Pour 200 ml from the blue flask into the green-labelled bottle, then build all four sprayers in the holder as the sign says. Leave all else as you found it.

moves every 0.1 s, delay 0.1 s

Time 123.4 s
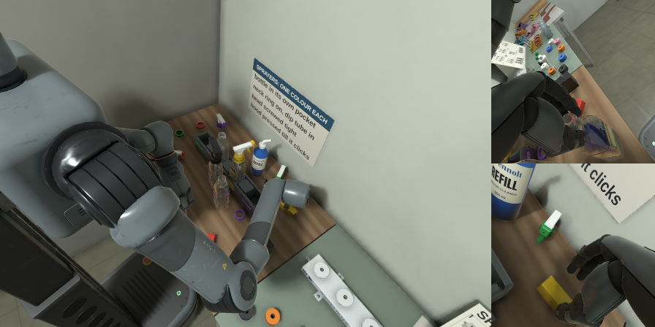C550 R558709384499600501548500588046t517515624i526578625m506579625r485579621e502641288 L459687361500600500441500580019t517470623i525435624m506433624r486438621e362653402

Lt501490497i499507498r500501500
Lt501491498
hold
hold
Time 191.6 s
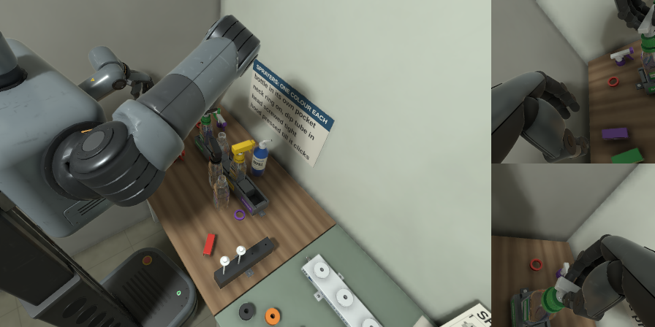C550 R473671460499600501513499599011t514532623i525559623m506560625r486562621e496565372 L414667461499600501452500412038t517481623i526425625m506426625r485425621e342651383

R500500499499521500500t509534484i499489495m500484492
R500500499500521500500
R500500498500519500500t512534484i499491496r501489496
R500500498500514500500
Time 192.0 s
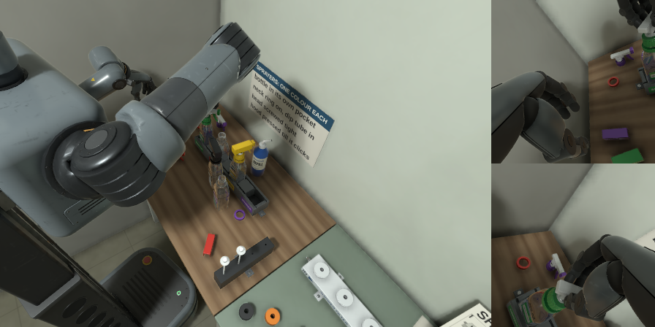C550 R473671460500600501541499591011t511531623i524557622m506561625r486566622e495568373 L415667461499600501452500412038t517481623i526425625m506426625r485425621e342651383

R500500498500510500500t514535484i500493497
R500499499500499500500
Rt516536484i500494498r501487495
hold
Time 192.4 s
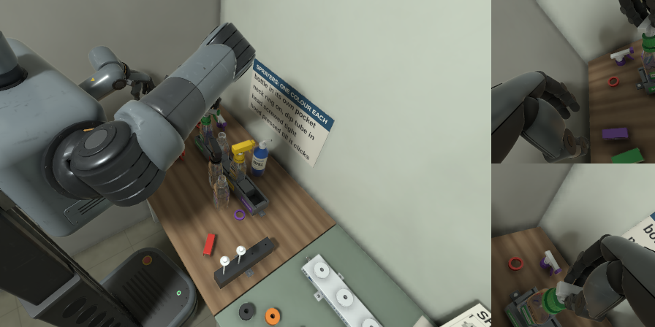C550 R473671460501600501549499587011t511531623i524556622m506561625r486567622e494569374 L414667461499600501452500412038t517481623i526425625m506426625r485425621e342651383

hold
R500499499t515536483r501489496
Rt513531487i500494498m500485493r500491497
R500499498500497500500t506514496i500498499m500494497r500496499
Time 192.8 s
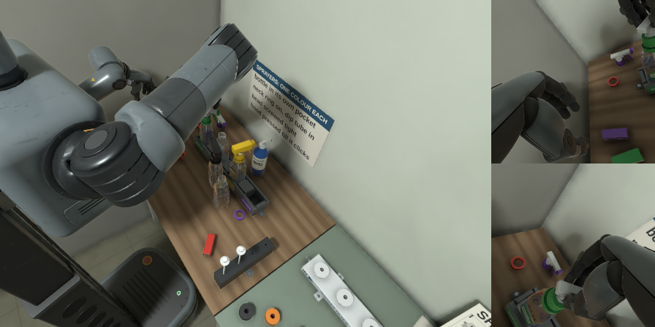C550 R473671460500600501547499588012t512531623i524557622m506561625r486566621e495568373 L415667461499600501452500412038t517481623i526425625m506426625r485425621e342651383

R500499498500490500500t500499500i500501500m500501500r500501500
R501499499500485500500i500501500
R501499499500484500500t500498500i500501500m500501500r500502500e506497496
R500500500500483500500t500498500i500501500m500502500r500503500
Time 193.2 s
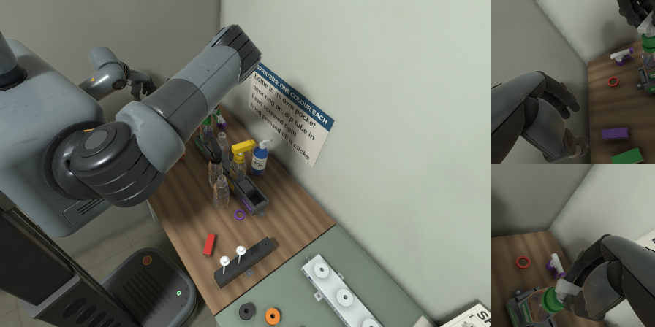C550 R473671460501600500535499594015t512529623i525559623m506562626r486567621e497568372 L415667461499600501452500412038t517481623i526425625m506426625r485425621e342651383

R499500501500483501500t500496500i500504500m500505500r500505500
R500500500500489501500t503496500i501508500m500506499r500503500 L499500500
Rt504498500i501510501m500504499r500500499
R499500500500499500500i501506501r500497500
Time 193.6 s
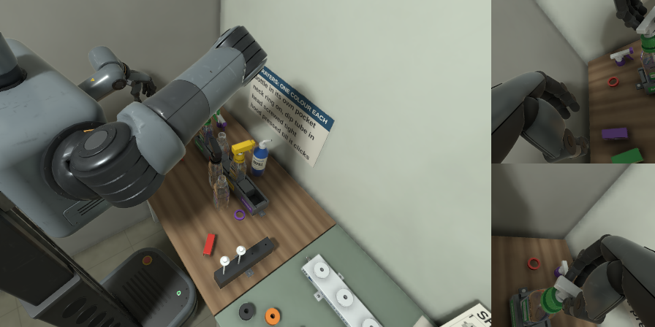C550 R473671460500600500513500599023t512525623i525563623m506567625r485571622e499568370 L414667461499600501452500412038t517481623i526425625m506426625r485425621e342651383

R499500500t502501501i500501501r500497500
R499499500
R500492500
R501483500t501498500i500502500m500502500r500502500 L501500500
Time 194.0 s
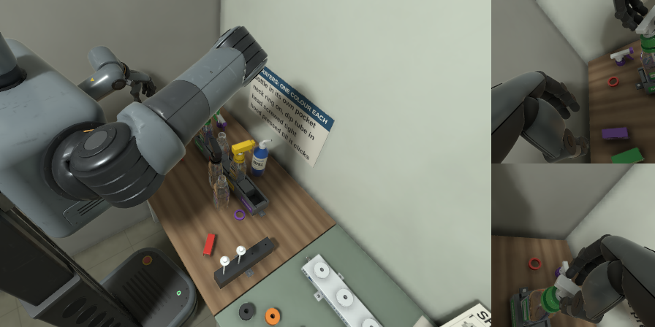C550 R473671460500600500512500599027t516525624i525569624m506569625r486568621e499568370 L414667461499600501452500412038t517481623i526425625m506426625r485425621e342651382

R501473500t501492500i501508500m500508500r499508500e495475497
R500466501t501487500i501513500m500513500r499512500e491468496
R500468502501501500500t500487500i501513500m500513500r499512500e492472495
R500475501r499509500e494479496
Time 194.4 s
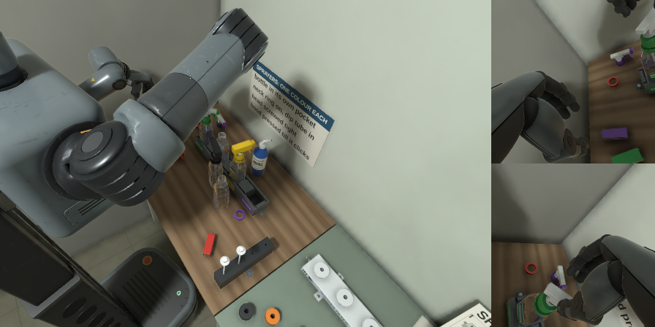C550 R473660460500600501512499599041t517518624i526576624m506576625r485576621e498558369 L415667461499600501452500412038t517481623i526425625m506426625r485425621e342651383

R500486500
hold
R501500500
hold
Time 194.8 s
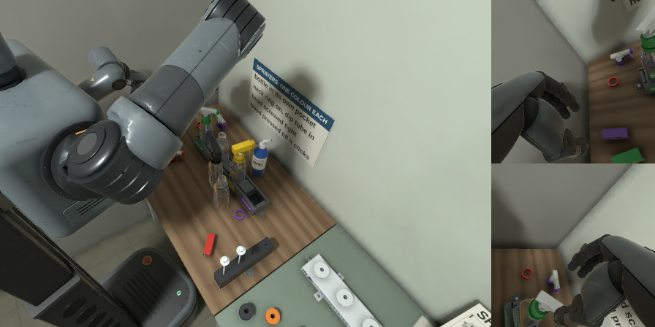C550 R473653460500600502513499599057t517510624i527584624m506584625r484584621e496552368 L414667461499600501452500412038t517481623i526425625m506426625r485425621e342651382

hold
B497500493
B492500477
L501499499 B486501457
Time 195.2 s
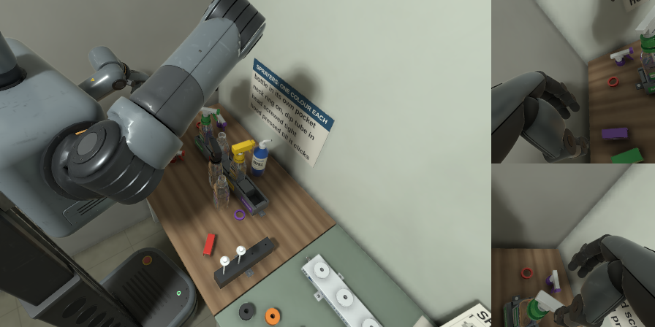C550 R473654460500600501514499599058t517510624i527584624m506584625r484584621e496552367 L415667461499600501452500412038t517481623i526425625m506426625r485425621e342651382

R501499497 B482501442
R502499496 B479501437
L501499498 B480501440
B483501449
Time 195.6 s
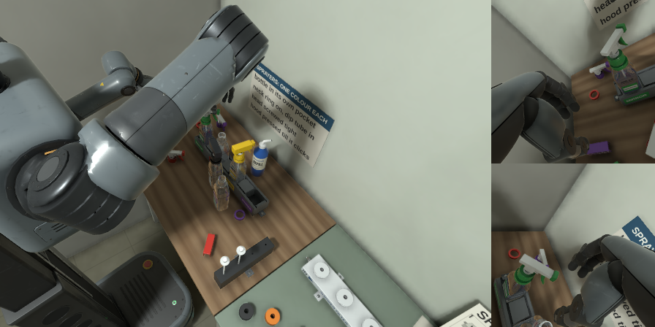C550 R488654443500600501528499596058t517510624i527584624m506584625r484584621e496552347 L430667452499600501439500421038t517481623i526425625m506426625r485425621e346651386

B488501466
L499501503 B494500486
R499501503 L499501503
L499501502
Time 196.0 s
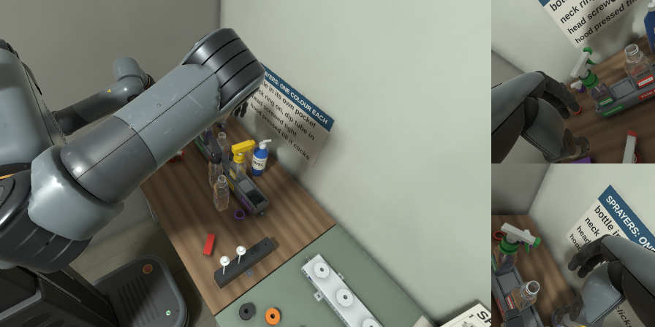C550 R497653428500600502539498592058t517510624i527584624m506584625r484584621e495553332 L440667444499600502431501428038t517481623i526425625m506426625r485425621e350651388

hold
hold
hold
R500499499
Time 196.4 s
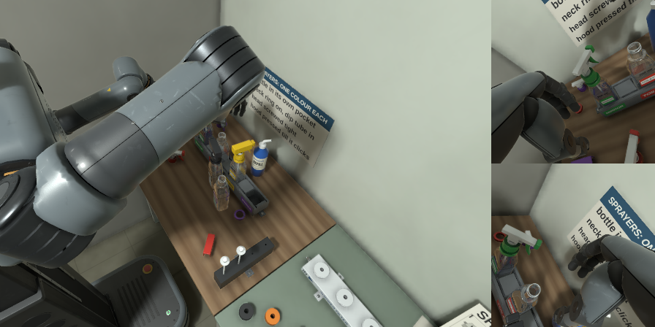C550 R496654429500600501538499592058t517510624i527584624m506584625r484584621e494553333 L440667445499600501431500428038t517481623i526425625m506426625r485425621e349651388

hold
hold
hold
R500488500 L505493493500501500500t500502500i500499500m500498500r500498500
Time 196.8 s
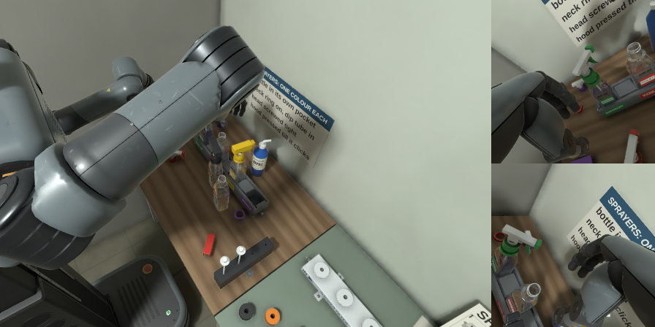C550 R496654429500600501538499592058t517510624i527584624m506584625r484584621e494552333 L440667445499600501431500428038t517481623i526425625m506426625r485425621e349651388

R500475499e497483493 L512487486
R500461499e495475489 L522487476500502500500
R500454499e487468489 L530491467500503500500
R501448500e481463490 L534494462500503500500
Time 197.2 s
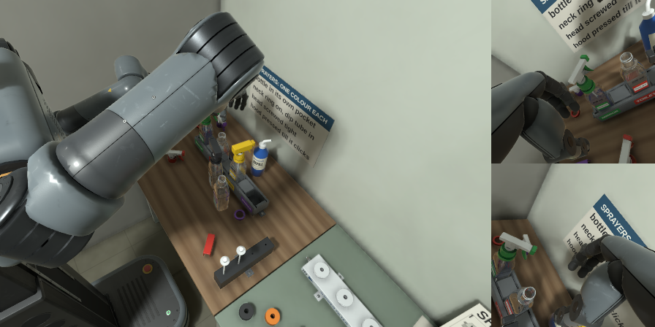C550 R496644429500600502539498592058t517510624i527584624m506584625r484584621e493546331 L445663439499600501430500429041t517482623i526424625m506424625r485424621e353652389

R500450500e482467489 L534496462500503500500
R499459501e488477490 L535498462500503500500
R499472501500500500500e494488492 L535500462500503500500
R501485501 L535501461499503500500
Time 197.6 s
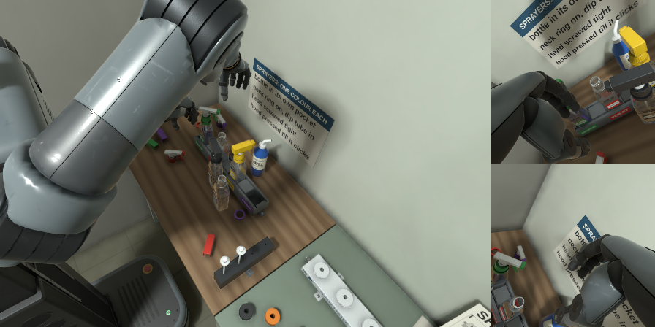C550 R496624429500600502538498592058t517510624i527584624m506584625r484584621e486533326 L459661423499600502427500432042t517482623i526424625m506424625r485424621e364654390

L534502462499503500500
R500500500 L535502461499504499500e529501498
L535503461500504499500e528498509
L534505462500503500500e529496510
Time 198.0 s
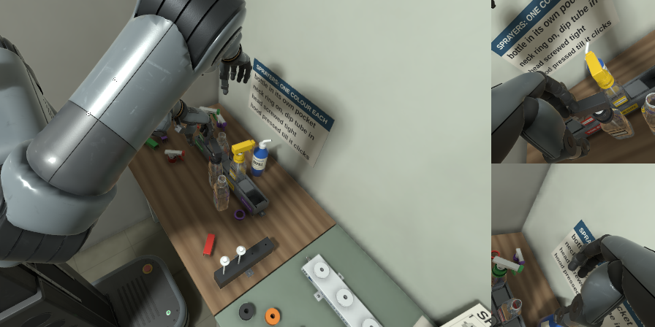C550 R496620429500600502538498592058t517510624i527584624m506584625r484584621e486532325 L475662406499600501424500435042t517482623i526424625m506424625r485424621e377656389

R500500500 L533508463499503500500e530494512
L532514465499503500500e526492515
L527520470500503500500e521493512
L517523481e509497505
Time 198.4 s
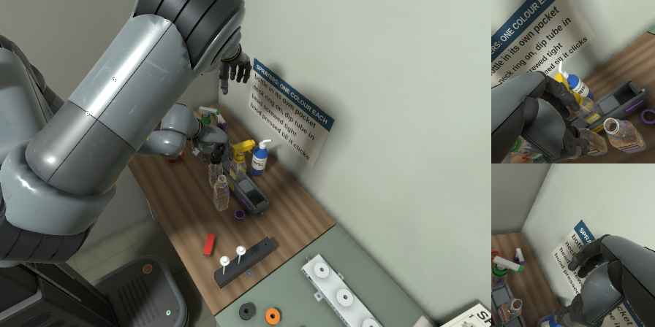C550 R496620429500600502538498592058t517510624i527584624m506584625r484584621e486532325 L489666390499600501421500439042t517482623i526424625m506424625r485424621e390653394

L506522493499501499500
L500514499
R498500501 L498504501
hold
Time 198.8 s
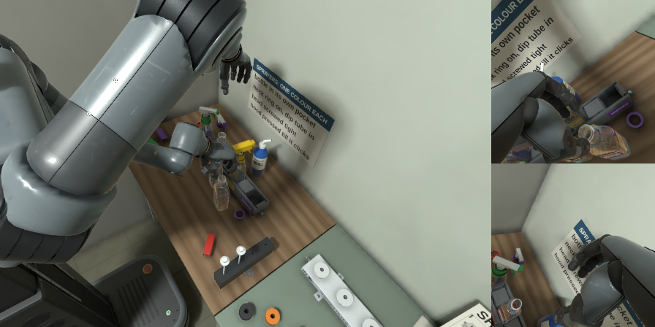C550 R496620429500600502538498592058t517510624i527584624m506584625r484584621e486532325 L494674384499600501420500441042t517482623i526424625m506424625r485424621e392653395

R501500499
hold
L500501500
L500507500
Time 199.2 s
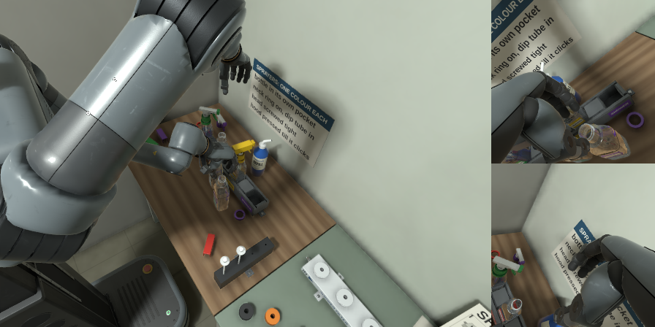C550 R496620429500600502538498592058t517510624i527584624m506584625r484584621e486532325 L493674385500600501420500441042t517482623i526424625m506424625r485424621e391653395

L500514501
L501520501
L500523500t500497500i500502500m500503500r500503500
R500500500 L500522500t500496500m500501500
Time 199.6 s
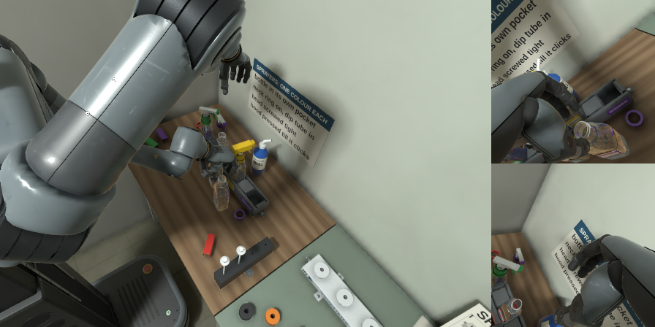C550 R496620429500600502538498592058t517510624i527584624m506584625r484584621e486532325 L494680385500600501420500440042t517482623i526424625m506424625r485424621e390653395

L500516500t501490499i500505500m500502500
L500509500t500499500i500501500
Lt500493499i500504499m500504499
Lt499504500i500499500m500501500
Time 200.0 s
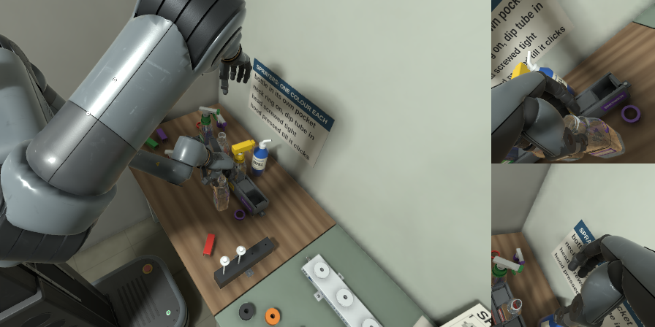C550 R496620429500600502538498592058t517510624i527584624m506584625r484584621e486532325 L494687385500600501420500441032t517476623i526428625m506426625r485426621e388654394

Lt500500501i500502500m500502500r500503500
Lt500496501i499506501m500507501r501508500
Lt500490500i499511500m500511500r501512500
Lt500492500i499508500r501508500
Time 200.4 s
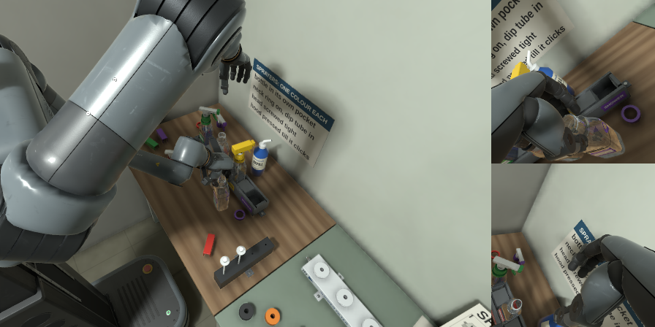C550 R496620429500600502538498592058t517510624i527584624m506584625r484584621e486532325 L494687385500600501420500441029t517476624i526431625m506430625r485430621e388654394

Lt500495498i500502499m500501499
Lt501487496i500503498m500501498r500501500
Lt502480493i500507497m500504497
Lt502486496i500506498
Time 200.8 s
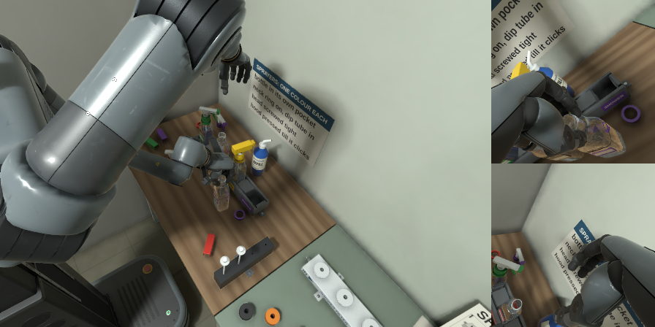C550 R496620429500600502538498592058t517510624i527584624m506584625r484584621e486532325 L494687385500600501420500441020t517471623i525436624m506433625r486438621e388654394

Lt501490497r500501500
Lm500507498
hold
hold
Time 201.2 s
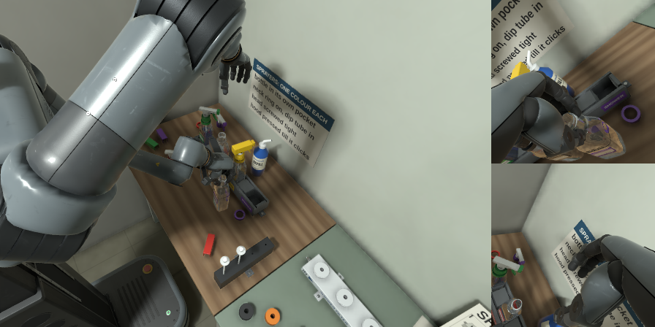C550 R496620429500600502538498592058t517510624i527584624m506584625r484584621e486532325 L494687385500600501420500441019t517469623i525436624m506432624r486439621e388654394

L500490500
L501478500
L506467500500497500500e516496504
L514462501500494500500e529489514
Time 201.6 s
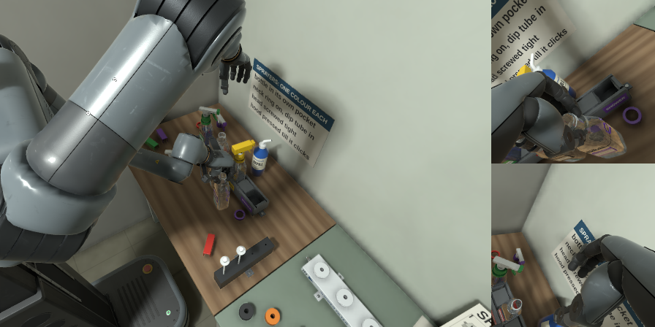C550 R496620429500600502538498592058t517510624i527584624m506584625r484584621e486532325 L494683385500600501420500440019t517470623i525436624m506433625r486439621e389654394

L526465502499492500500t501488497e542480523
L536473503499492500500e549472525
L543481504500493500500t502486496i499507498e551467521
L546487505500493500500t502484496i499509498m500507498e550463516
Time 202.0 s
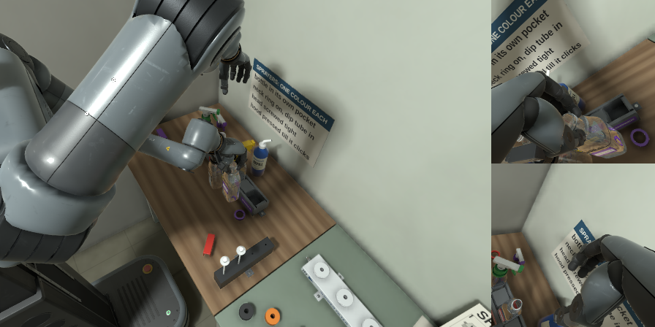C550 R496620429500600502539498592058t517510624i527584624m506584625r484584621e486532325 L504669386500600500426500432019t517469623i525436624m506433625r486439621e405646402

L544496505500492500500t502483495e544465509
L539504504500493500500t502484495m500508497e535473498
L524512502500496499500i499509497e519488493
R499500500 L509517501500498499500
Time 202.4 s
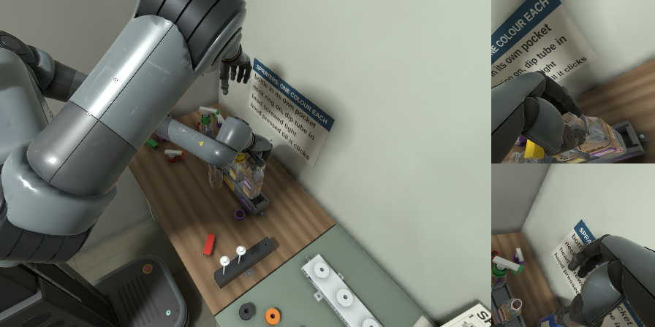C550 R496620429500600502539498592058t517510624i527584624m506584625r484584621e486532325 L523666388499600500434500425018t517469623i525436625m506432625r486439621e424632406

L500513501
Lt501490497i500506498m500506498
hold
hold
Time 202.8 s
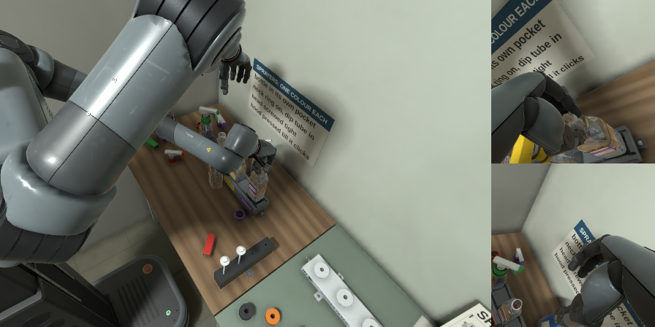C550 R496620429500600502538498592058t517510624i527584624m506584625r484584621e486532325 L525671388500600500436500424018t517469623i525436624m506433625r486439621e425631404

L500501499
hold
hold
R500499500 L500500500
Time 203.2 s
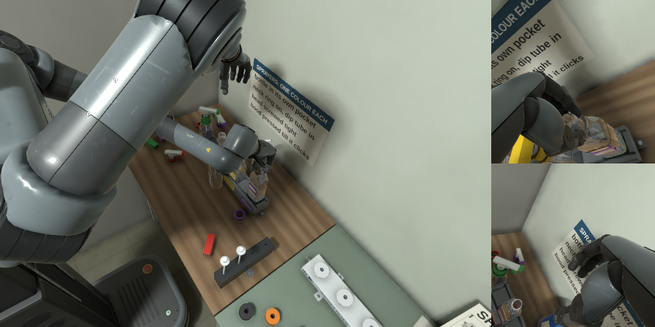C550 R496620429500600502538498592058t517510624i527584624m506584625r484584621e486532325 L525671388500600500435500424019t517470623i525436624m506433625r486439621e425632404

hold
L500500499
hold
hold
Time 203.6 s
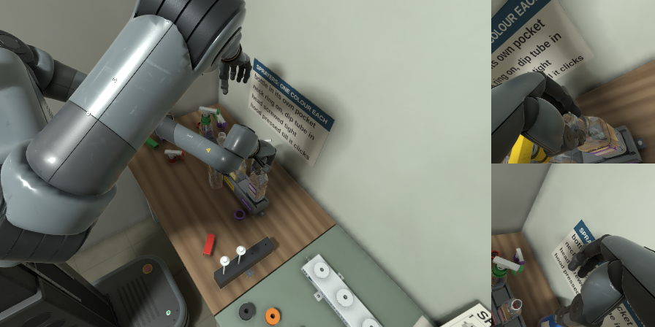C550 R496620429500600502538498592058t517510624i527584624m506584625r484584621e486532325 L525671388500600500435500424019t517470623i525436624m506433625r486439621e425632404

L500501499501501500500
L500502497504502501500
L500503497504502502500
L500504498502501501500
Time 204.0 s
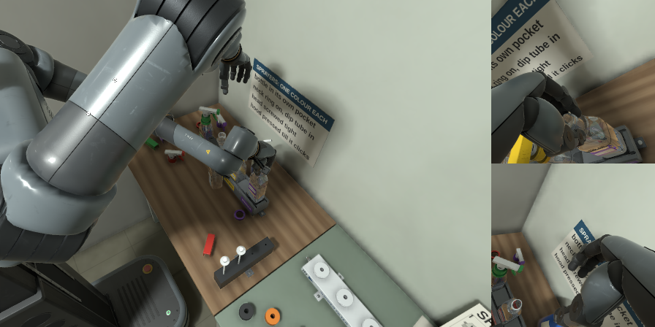C550 R496620429500600502538498592058t517510624i527584624m506584625r484584621e486532325 L525672387499600503434502425019t517470623i525436624m506433625r486439621e426631403

L500505499
L500506500
L500506500
L500505500
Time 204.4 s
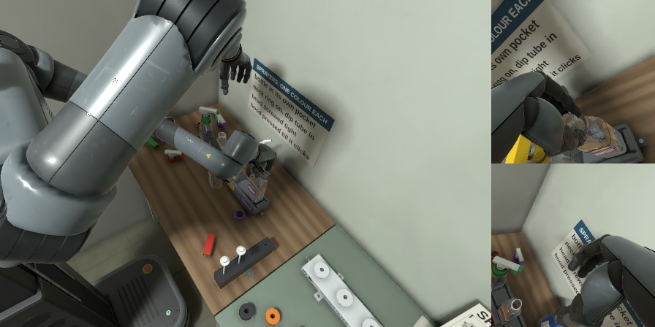C550 R496620429500600502538498592058t517510624i527584624m506584625r484584621e486532325 L525674387498600504434502425019t517470623i525436624m506433625r486439621e426632403

L500504499
L500503499
hold
hold
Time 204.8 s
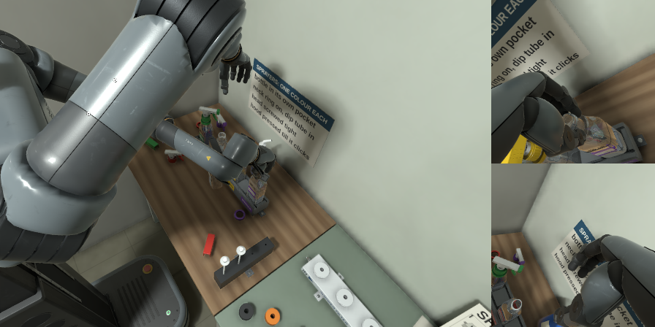C550 R496620429500600502538498592058t517510624i527584624m506584625r484584621e486532325 L525676387499600504434502425019t517470623i525436624m506433625r486439621e426632402

L499500500
hold
hold
hold
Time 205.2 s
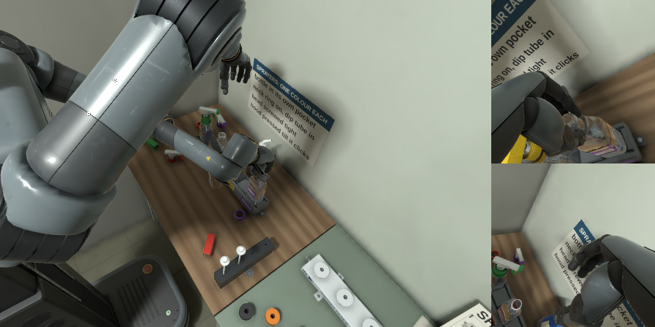C550 R496620429500600502538498592058t517510624i527584624m506584625r484584621e486532325 L525676387499600504434502425019t517470623i525436624m506433625r486439621e426632402

hold
L500499501
hold
hold
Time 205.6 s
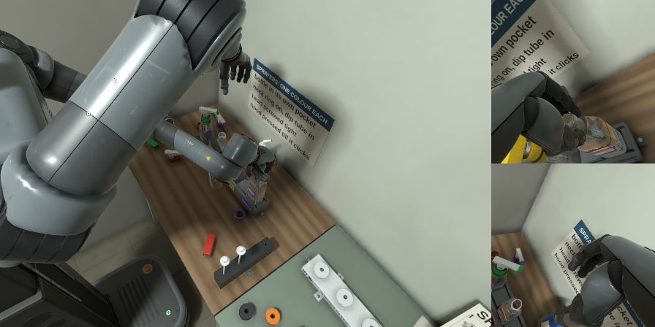C550 R496620429500600502538498592058t517510624i527584624m506584625r484584621e486532325 L525676387499600504434502425019t517470623i525436624m506433625r486439621e426632402

hold
L500505500
L500511500
L500515500
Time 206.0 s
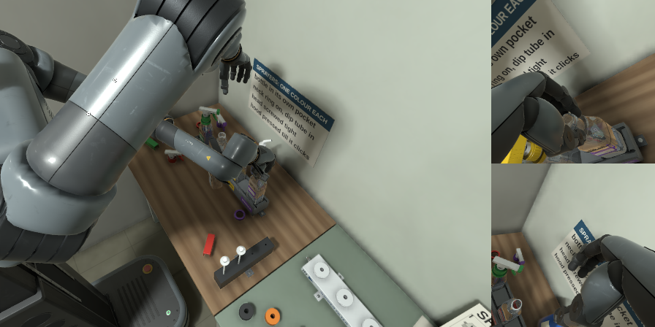C550 R496620429500600502538498592058t517510624i527584624m506584625r484584621e486532325 L525677387499600504434502425019t517470623i525436624m506433625r486439621e426632402

L500516500
L499515500
L499512500t502492498i500504499m500505498
L500506500t501497500i500501500m500502500
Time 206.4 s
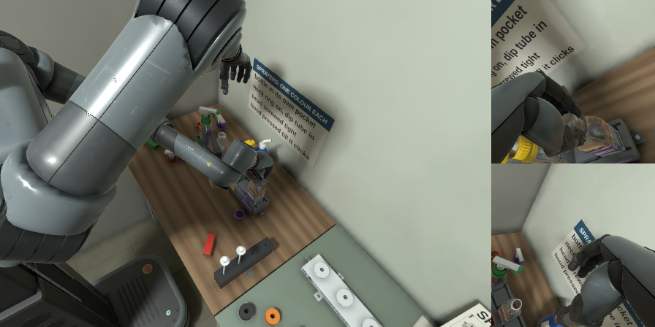C550 R496620429500600502538498592058t517510624i527584624m506584625r484584621e486532325 L525684387498600504434502425019t517470623i525436624m506433625r486439621e425634401

Lt500501500i500499500m500499500r500499500
Li500499500m500498500r500498500
Lt500502500i500498500m500498500r500497500
Lt500502500i500498500m500498500r500497500
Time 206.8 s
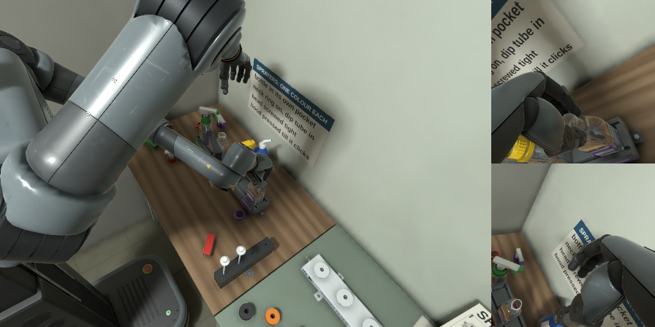C550 R496620429500600502538498592058t517510624i527584624m506584625r484584621e486532325 L525685387499600504434502425022t517471623i525435624m506431625r486438621e425634400

Lt500507500i501494500m500495500r499493500
Lm500495500r499491500
Lt500505500i500496500m500497500
Li500498500m500500499
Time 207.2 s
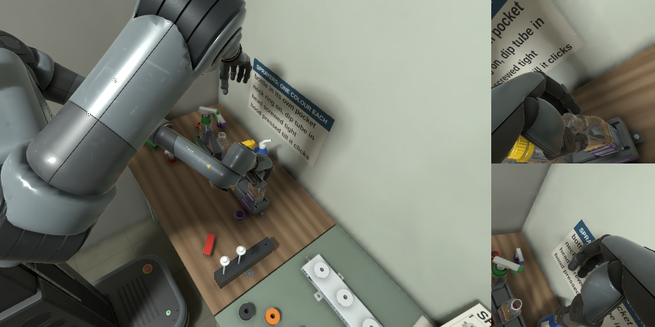C550 R496620429500600502538498592058t517510624i527584624m506584625r484584621e486532325 L525685387499600504434502425032t517477623i526429624m506427625r485431621e425634400

Lm500501500
Lt500501500
hold
hold
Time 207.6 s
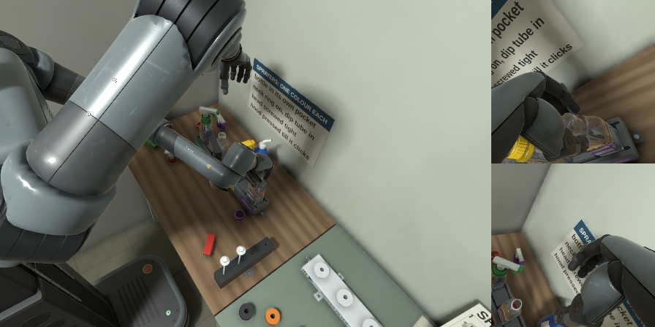C550 R496620429500600502538498592058t517510624i527584624m506584625r484584621e486532325 L525685387499600504434502425035t517479623i526428624m506427625r485427621e425634400

L500488500
R500499499 L499474500t500502500i500498500m500499500r500498500e502494508
R502493492500497499500 L494461501500499500500e500493512
R505486482500492498500 L486455504500497500500e496496513
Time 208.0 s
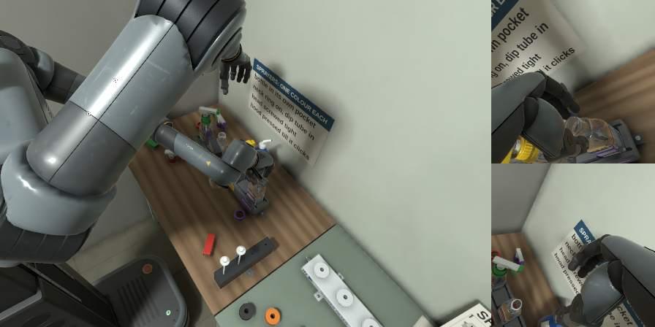C550 R496620429500600502538498592058t517510624i527584624m506584625r484584621e486532325 L525680387499600504434502425036t517480623i526427624m506427625r485427621e425633402

R510485468500487498500 L471461507499495500500e485503516
R514488455500484498500 L457472510499494500500e474509519
R516493448500483498500 L449481513499494500500
R515498448500483498500 L448488514499494500500
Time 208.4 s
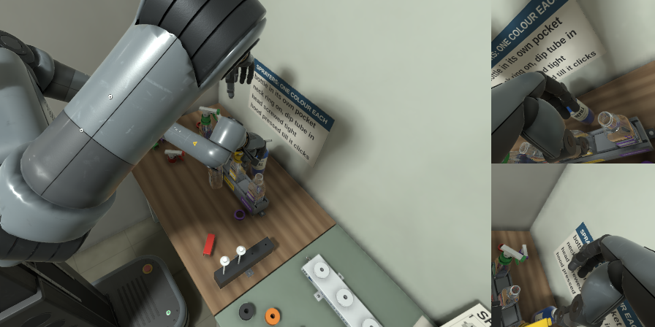C550 R500614417503600502522497597058t517510624i527584624m506584625r484584621e491528310 L514664390499600503439502421039t517481623i526426624m506426625r485425621e419634409

R515505449499482497500 L446493515499494501500
R515513451499482497500e520519450 L445496515499494501500
R513526456499482498500e519524460 L446499514499494501500
R510537464500482498500e519529471 L449503514500494501500
